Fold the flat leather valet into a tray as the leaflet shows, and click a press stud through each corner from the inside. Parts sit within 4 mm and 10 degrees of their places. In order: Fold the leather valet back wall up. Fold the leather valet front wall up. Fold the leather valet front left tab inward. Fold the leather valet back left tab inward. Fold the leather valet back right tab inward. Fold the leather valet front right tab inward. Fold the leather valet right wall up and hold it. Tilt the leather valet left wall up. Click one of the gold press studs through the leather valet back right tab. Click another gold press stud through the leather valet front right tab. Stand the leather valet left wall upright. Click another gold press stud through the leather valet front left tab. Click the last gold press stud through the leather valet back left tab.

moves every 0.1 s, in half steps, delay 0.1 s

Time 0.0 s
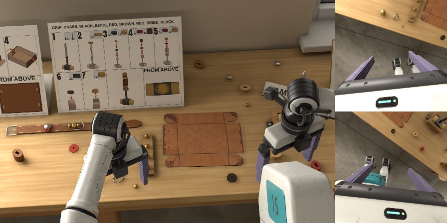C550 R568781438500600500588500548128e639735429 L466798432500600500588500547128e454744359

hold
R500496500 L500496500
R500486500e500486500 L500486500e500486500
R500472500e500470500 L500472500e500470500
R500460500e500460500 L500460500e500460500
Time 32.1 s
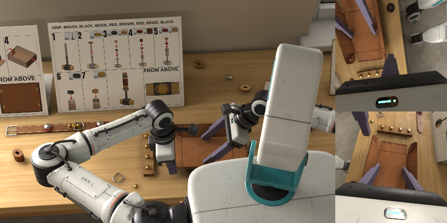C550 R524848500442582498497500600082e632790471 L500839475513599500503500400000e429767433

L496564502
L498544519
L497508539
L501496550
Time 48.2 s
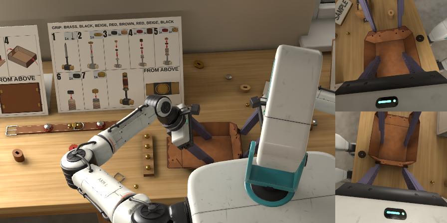C550 R553843501457590499498500600084e649780467 L528848501558582502503500400082e442784442

R484486500500500510500
R490490500501500506500
R493494499
R494498501500500503500
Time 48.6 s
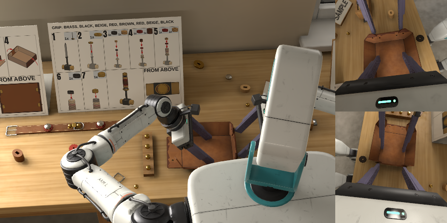C550 R550840501451587499498500600084e649780467 L528848501558582502503500400082e442784442

R497504500
R499512502
R500516500
R500518500498502499500 L498508499499500502460
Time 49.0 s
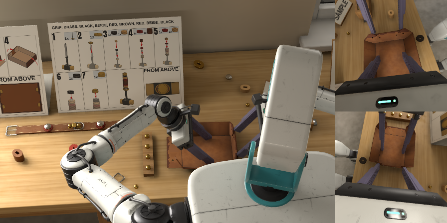C550 R549840501449586499498500600084e650780466 L528848501558582502503500400082e442784442

L488490498499500502460
L474470500500502503460
R503518500 L465456503505512507500
L458458502511524512460
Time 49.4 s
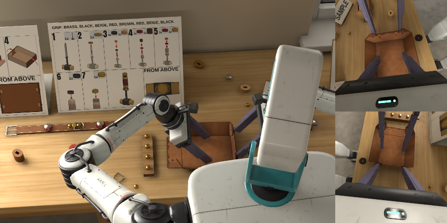C550 R549840501449586499498500600084e650781466 L525844500556583501501501400061e440781441

L453472501519540521460
L449486500526552528460e500462513
L452492500526556531460
L450490501528556532475
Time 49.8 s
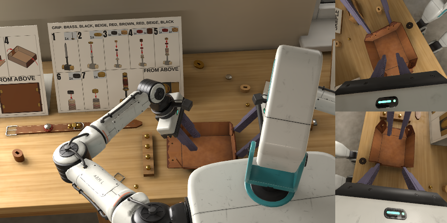C550 R549840501448586499498500600084e650780466 L514838501542591500467515407014e439774442

L452490503528556532500
L451494504528556530500
L455504502528556530500
L456514501526556531500
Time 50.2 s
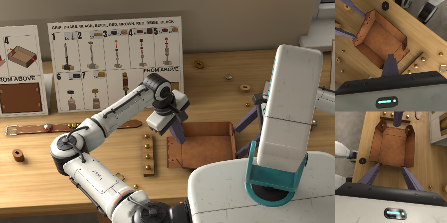C550 R549840501448586499498500600084e650781466 L503836501520598508427520435000e437769442

L456522501526556531500e484486488
Re495500503 L460522502528554530500
L466520501524548527500
L472518500521542522500
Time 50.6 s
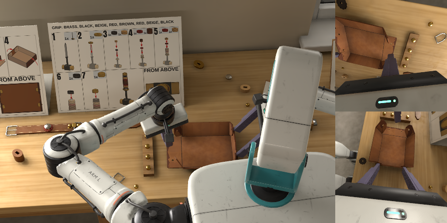C550 R549840502449586499498500600084e650780466 L494840501504597524404510475000e433767438

L479516501515532517500
L486510502511522512500
L493506502505512507500
hold
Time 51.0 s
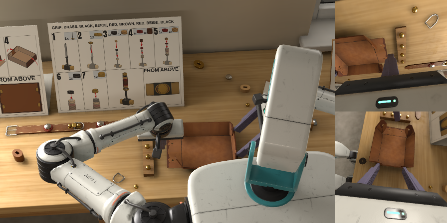C550 R549840502448586499498500600084e650780466 L490843501499594534400500498000e430767435

L499500502
hold
hold
hold
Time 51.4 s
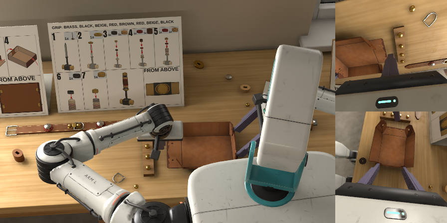C550 R549840502448586499498500600084e650780466 L490843501499594534400499498000e430767435

L499512502
L500522503
L502526501500500497500
L502524501
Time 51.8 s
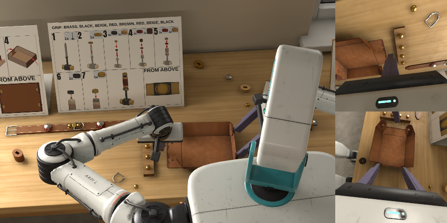C550 R549840502448586499498500600084e650780466 L490846501499594534400500498000e431769435

L504518501
L510514500
L512508502
L512504502
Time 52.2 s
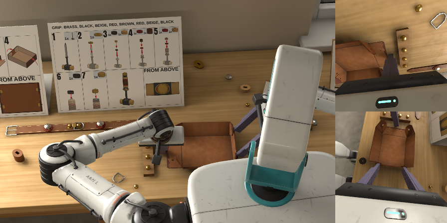C550 R549840502448586499498500600084e650780466 L492849501500594534400501498000e432770436

L509500502
L509498502500500500500
L509494502
L509490502
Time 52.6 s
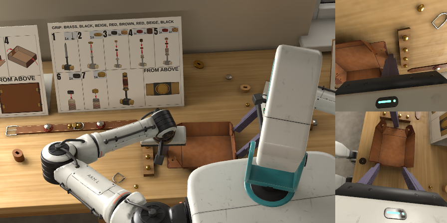C550 R549840502448586499498500600084e650780466 L492849501498594534400499497000e433770437

L510486500
L512484502
L514482501
L517478501
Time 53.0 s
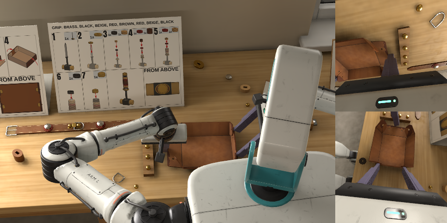C550 R549840502448586499498500600084e650780466 L493846501498594534400499497000e433769437

L522476502
L526478503
L529482502
L532486502
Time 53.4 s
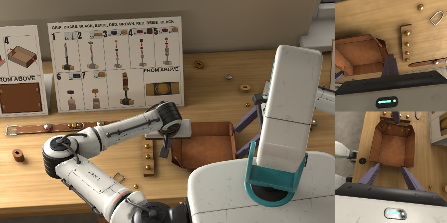C550 R549840502449586499498500600084e650780466 L497840501498594534400499497000e434767439

L530492501
L526496503
L516502502
L504504501
